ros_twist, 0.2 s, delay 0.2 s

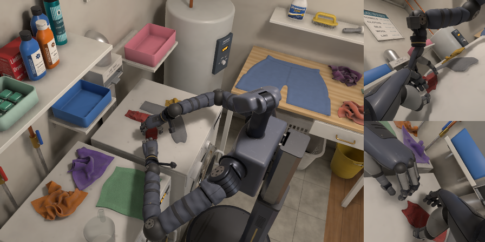R 579 -21 893, 16 -16 -98, 80 60 4, 72, tips 15 3 124, 21 91 126, 4 91 125, -13 91 122, -27 93 108. L 523 54 883, 40 -53 -75, -45 59 -67, 13, tips 16 -36 123, 21 -63 124, 4 -64 125, -13 -64 122, -27 -66 109. Base. Camera -112 989 2224, 32 -63 -71, -86 -51 6

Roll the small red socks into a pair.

right_twist: {linear: {x: -0.009, y: 0.006, z: -0.052}, angular: {x: -0.03, y: -0.04, z: -0.02}}
right_gripper: {position: 0.074}
right_thumb: {thumb_x: 0.000, thumb_y: 0.000, thumb_z: 0.000}
right_index: {index_x: 0.000, index_y: 0.000, index_z: 0.000}
right_middle: {middle_x: 0.000, middle_y: 0.000, middle_z: 0.000}
right_ring: {ring_x: 0.000, ring_y: 0.000, ring_z: 0.000}
right_little: {little_x: 0.000, little_y: 0.000, little_z: 0.000}
left_twist: {linear: {x: 0.000, y: 0.000, z: 0.000}, angular: {x: 0.00, y: 0.00, z: 0.00}}
left_gripper: {position: 0.017}
left_thumb: {thumb_x: -0.002, thumb_y: 0.052, thumb_z: 0.015}
left_index: {index_x: 0.000, index_y: -0.010, index_z: 0.005}
left_middle: {middle_x: 0.000, middle_y: 0.000, middle_z: 0.000}
left_ring: {ring_x: 0.000, ring_y: 0.000, ring_z: 0.000}
left_little: {little_x: 0.000, little_y: 0.000, little_z: 0.000}
cmd_vel: {linear: {x: 0.000, y: 0.000}, angular: {z: 0.00}}
